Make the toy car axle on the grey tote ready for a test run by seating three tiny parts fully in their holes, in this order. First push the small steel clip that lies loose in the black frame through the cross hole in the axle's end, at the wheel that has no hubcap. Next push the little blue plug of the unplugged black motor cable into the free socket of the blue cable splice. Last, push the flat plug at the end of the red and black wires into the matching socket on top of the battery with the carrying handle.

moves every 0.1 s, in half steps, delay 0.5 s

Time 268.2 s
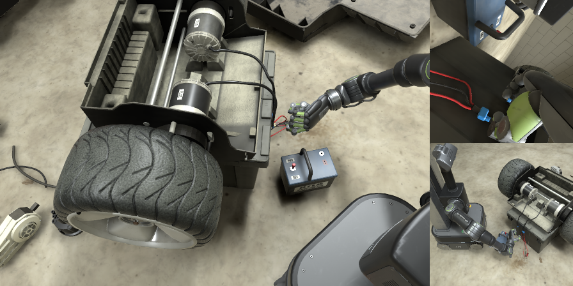C562 R537726387406520529472507404020t518526600i520575600m506550571r488546564l474544557e614650363

hold
Rt500503500i500498501
R497500499t500509500i500492502
R496500500500502500500t501512500i500490503
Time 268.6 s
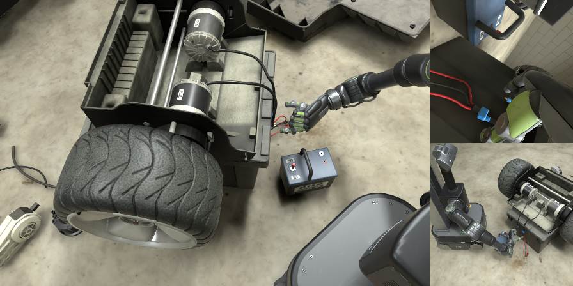C562 R537726387406520529472507404057t516501613i517599609m506550571r488546564l474544557e614650363

R492500502t500511500i499491502
R490500503t500511500i500493502
R488502504498502501500t500510500i500491502
R490502503t500509500i500490501
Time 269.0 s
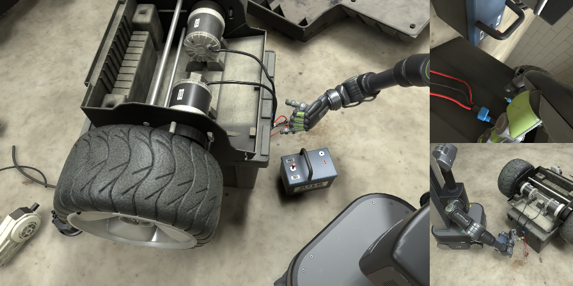C562 R537726387406520529472507404058t516500613i517599609m506550571r488546564l474544557e614650363

R490502503t500508500i501490501
R490502503t500497500i500501500
R488502504497502499500t500503499i500496500m500500498r500500499l500500499
R488502504t500502500i500499500m500499500r499500500l500500501
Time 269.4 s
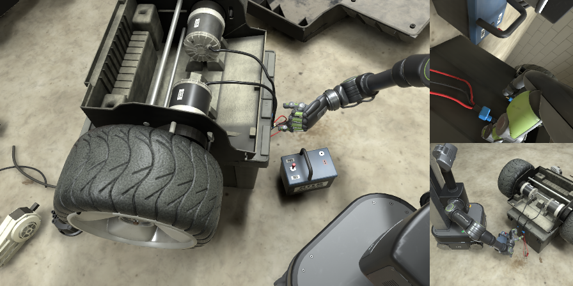C562 R536726387407520530471507405040t516514614i517589612m506550571r488546564l474544557e613651363

R488500504498502501500t500504500i500497500m500499500
R490502503m500500501r500500501
R490502503500502500500i500499500
R489502501t500501500i500499500
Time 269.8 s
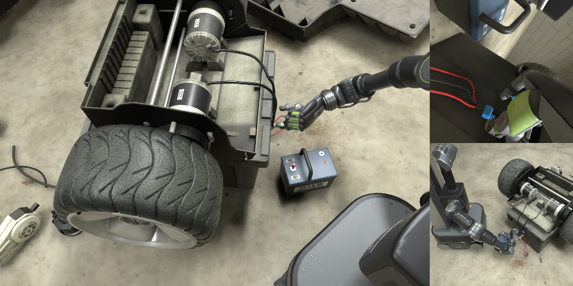C562 R534727388407520530470506405030t516519614i517581613m506550571r488546563l474544557e611652363

R492500502498502501500
R494500501t500502499i500502500
Rt500508498i500497500m500500498r500500498l500500499
R498498501t499500500i500499500m500500499r500500499
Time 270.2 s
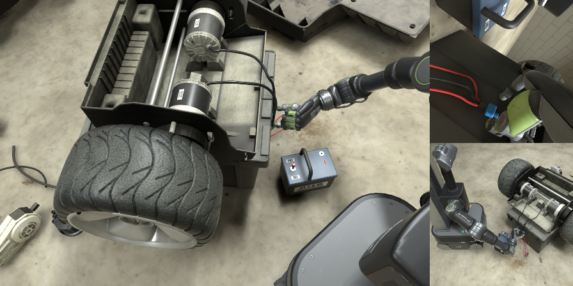C562 R532728389407520531469505405025t516523614i517578613m506550571r488546564l474544558e610653363

Rt500503500
Rt500496501i500502500m500500501r500500501
Rt501501500i500501500
R497500499t501506499i501495500m500500499r500500499l500500499
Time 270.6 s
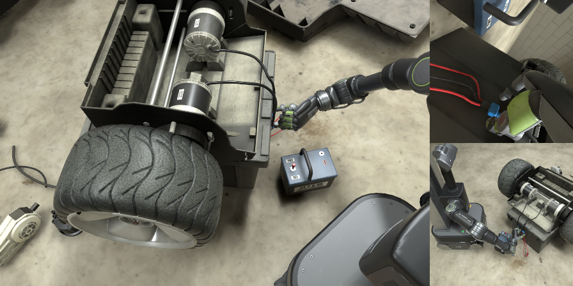C562 R530728389407520532468503405024t516524613i517578613m506550571r488546564l474544558e609654363

R493500499503500501500t501512497i501489500m500500497r500500497l500500498
R489502501t501512497i501488499
R487502502505498502500t499492501i499504500m500500502r500500501l500500501
R488502504i499509500
R488500504504500503500t499487502
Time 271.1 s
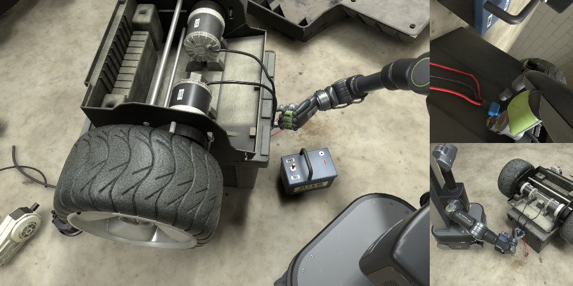C562 R530728390407520532468504405020t517527613i518576613m506550570r488546563l474544557e609654363

R492500502503500501500t500495501i500503500r500500501
R496498500503500501500
R500498500
hold
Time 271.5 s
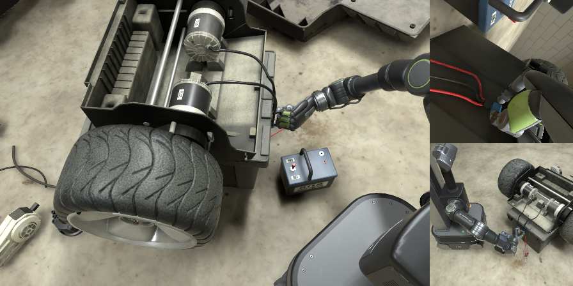C562 R528729390407518532469506405017t516528612i518573613m507550570r488546562l474544557e607655363

hold
hold
Rt500504500i499502500
Rt500506500i500499500
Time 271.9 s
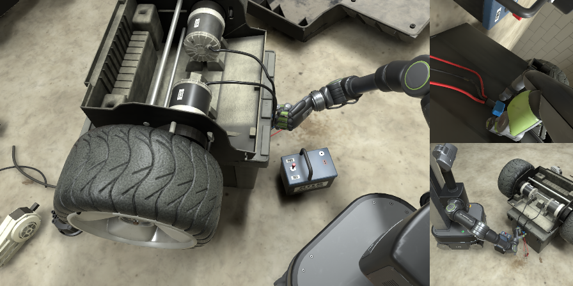C562 R526729390407517532469507405024t516523613i518577613m507550571r488546563l474544558e606656363

hold
Rt500505500
Rt500505500i500499500
Rt500505500
Rt500505500
Rt500505500i500499500
Rt500505500
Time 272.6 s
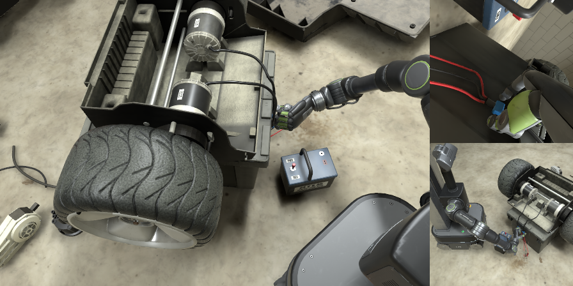C562 R527729390407517532469507405018t516528613i518576613m507550571r488546563l474544558e606656363

Rt500505500i500504500
Rt500506500i499504500
Rt500506500
Rt500506499i500502500
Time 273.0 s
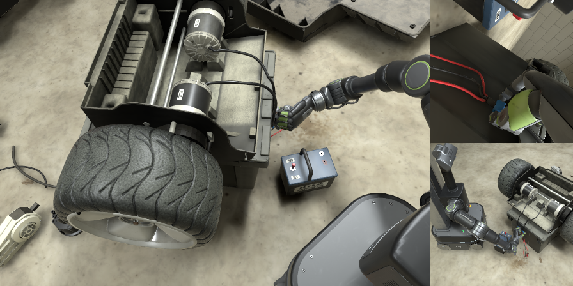C562 R527729390407517532469507405013t516534614i518575613m507550571r488546563l474544558e606656363

Rt500506499i500501500
Rt500507498i500495500m500500499
Rt501513495i501488499m500500498r500500498l500500499
Rt503520492i502481499m500499497l500500498
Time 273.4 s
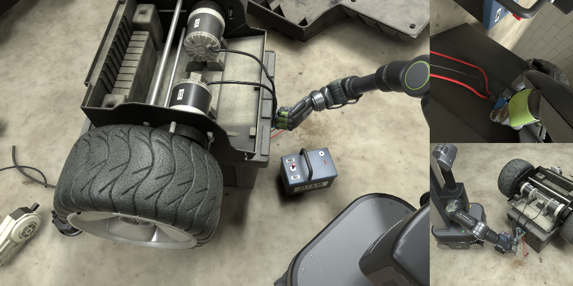C562 R527729390407517532469507405009t516539614i517578613m507550571r488546563l474544558e606656363

Rt503521491i502481498r500500498
Rt504520491m500500497r500500498l501500498
Rm500500497r500500498l501500498
Rr500500498
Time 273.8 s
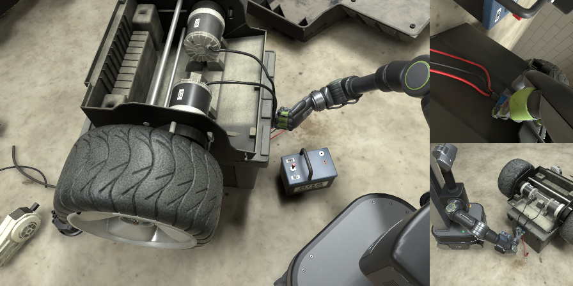C562 R527729390407517532469507405004t516544613i517579613m507550571r488546563l474544557e606656363

Rm500500497r500500498l500500498
hold
Rt505519492m500500498r500500498l500500498
Rt502510497i501491500r500500499l500500499
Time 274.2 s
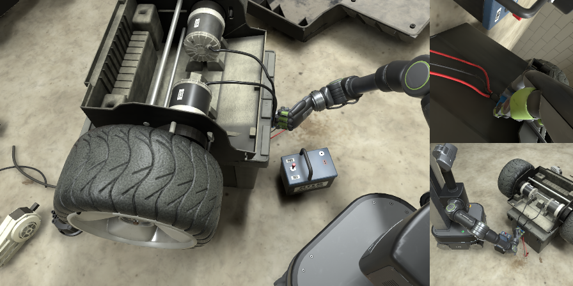C562 R527729390407517532469507405002t515546613i517577613m507550567r488546561l475544555e606656363

Rt499500500i500499500m500500501r500500501l500500501
Rt500499500i500501500
Ri500502500
Rt501499499i500503500m500500501
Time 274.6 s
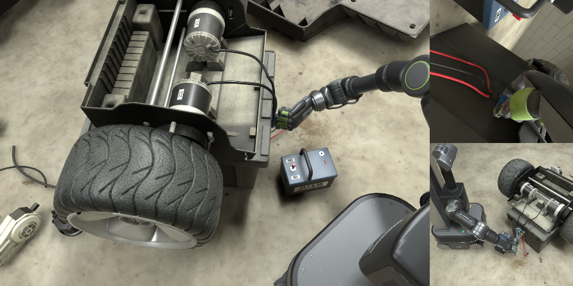C562 R527729390407517532469507405002t515546613i517577613m507550564r488546558l475544553e606656363

Rt500498499i499503500
Rt500487499i499508499m500500502r500500502l500500501
Rt501481500i500505499m500500504l500499502
Ri500502500m500500504l500499502
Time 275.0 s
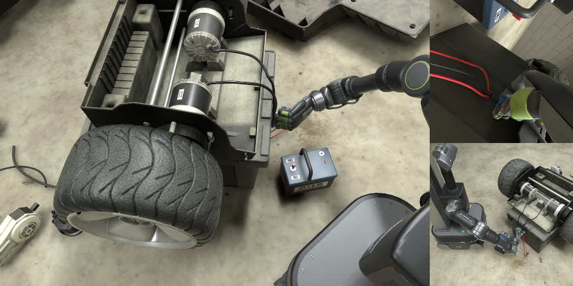C562 R527729390407517532469507405005t515543613i517578613m507550565r488546559l475544553e606656363

Rt501490501i500499500r500500503l500500503
Ri500498500m500500502
Ri500497500
Ri500496500
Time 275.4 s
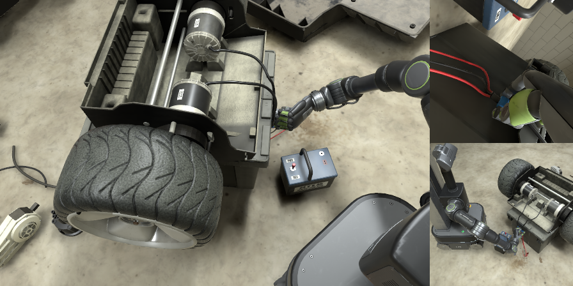C562 R527729390407517532469507405013t515537613i517583613m507550566r488546560l475544554e606656363

Ri500496501
hold
Ri500497500
R502498499
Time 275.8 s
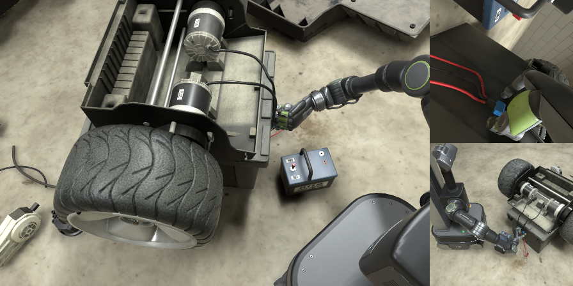C562 R527729390407517532469507405026t516524613i517582613m507549570r488546563l474544557e606656363

R511496495i500501500
R522494491
R538492487
R546492485504498500500
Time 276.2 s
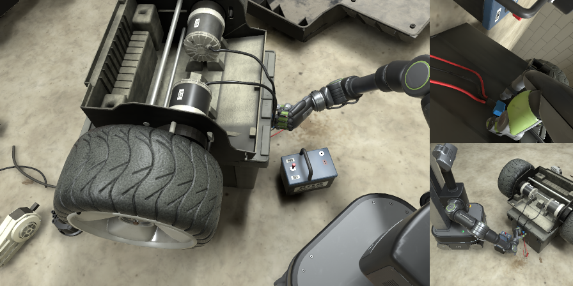C562 R527729390407517532469507405024t516523614i517577613m507549570r488546563l474544558e606656363

R541494488513494503500
R526494494523490506500
R514496497530488507500
R509496500535486507500
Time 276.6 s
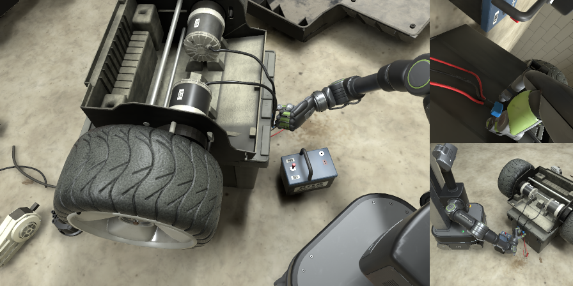C562 R529729390407517532469507405023t516523614i518575613m507549570r488546563l474544558e608655363

R507498501538486508500
R508496503539486510500
R508496503540486509500
R508496503539486507500
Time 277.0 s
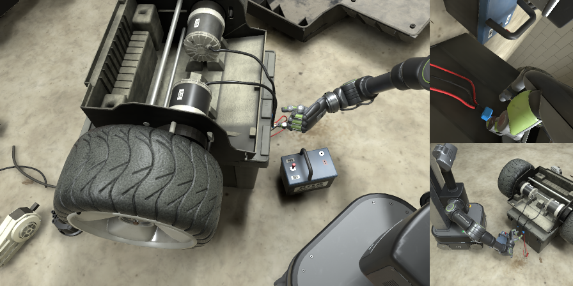C562 R537727387405511530472516405023t516523614i518575613m507549570r488546563l474544558e614652363

R506496504538486508500
R506496504538486508500
R506496504538488508500
R506496504538488505500
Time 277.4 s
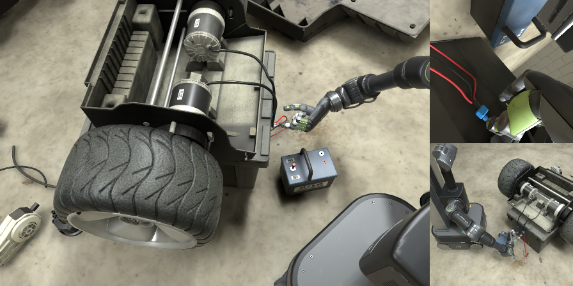C562 R538727387402499522480539410023t516523614i518575613m507549570r488546563l474544558e615652363

R505496502539490503500
R503496501539492498500
R502496499540494495500
R503496501542496494500
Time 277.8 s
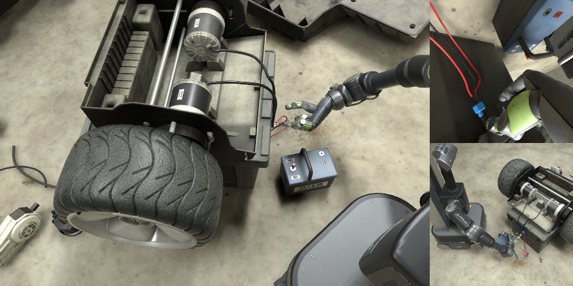C562 R540726388401489510485561422023t516523614i518575613m507549570r488546563l474544558e616651363

R501496502542496494500
R500496500539496494500
R500496500539496494500
R502494499539496494500
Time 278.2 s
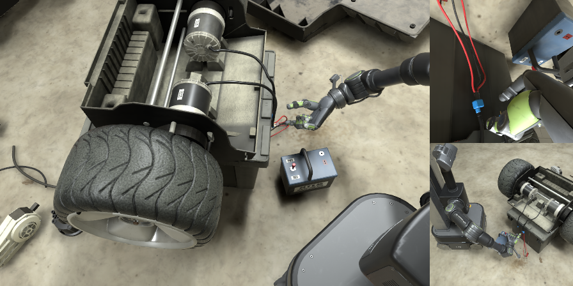C562 R541726388401487501489579440023t516523614i518575613m507549570r488546563l474544558e619648362

R502496499541496493500
R500494500542496494500
R500496500542496494500
R501496502539496494500
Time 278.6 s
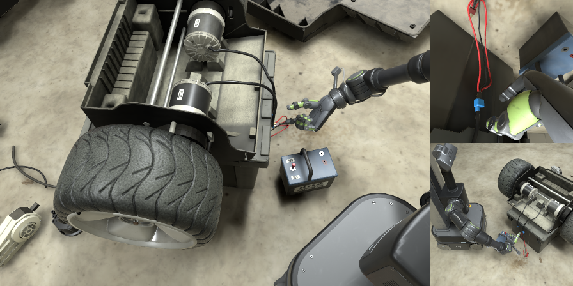C562 R541725388401491494494593465023t516523614i518575613m507549570r488546563l474544558e623644361

R500496500539496494500
R498496501539496494500
R497498499541496493500
R496498500542496494500
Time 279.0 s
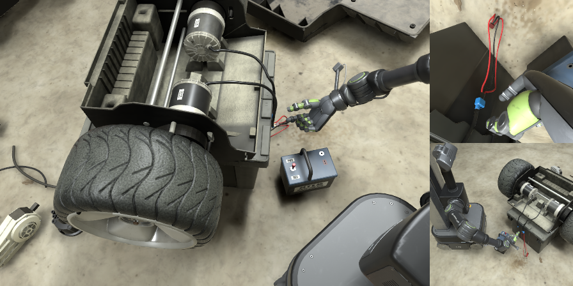C562 R541725388401497490498599489023t516523614i518575613m507549570r488546563l474544558e626642359

R497498499540496495500
R497498499539496494500
R497496499539496494500
R497498499540496495500
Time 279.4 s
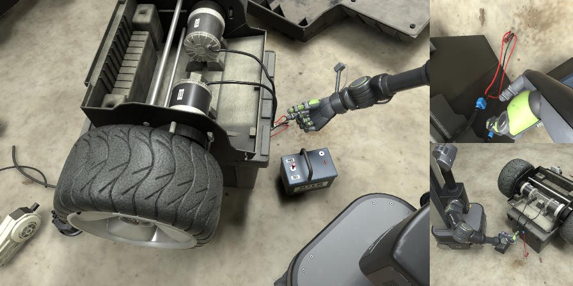C562 R541725388401505488503598520023t516523614i518575613m507549570r488546563l474544558e633643357

R497498499542496494500
R498498501541496493500
R497496499541498493500
R496498502540500491500
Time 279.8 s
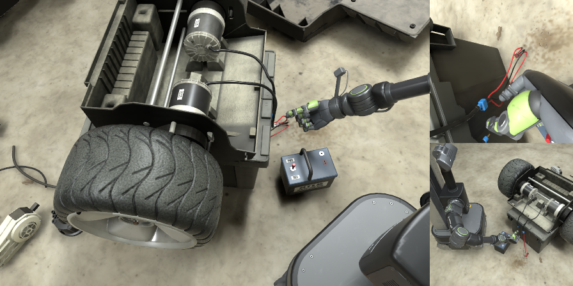C562 R540724388402513487506588547023t516523614i518575613m507549570r488546563l474544558e639648356

R496498500540500491500
R493498499538500492500
R492498497539500494500
R493498499540500491500
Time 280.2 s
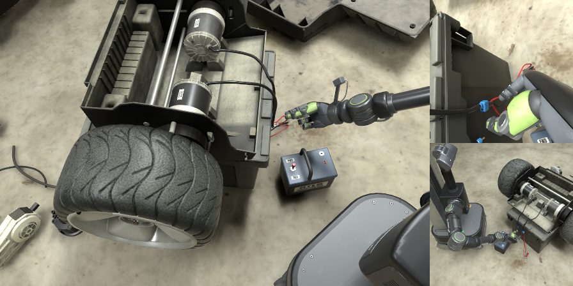C562 R540725388403521489508571570023t516523614i518575613m507549570r488546563l474544558e643656354

R493498499542502490500
R493498499540502491500
R493500499540500491500
R496500500538500492500
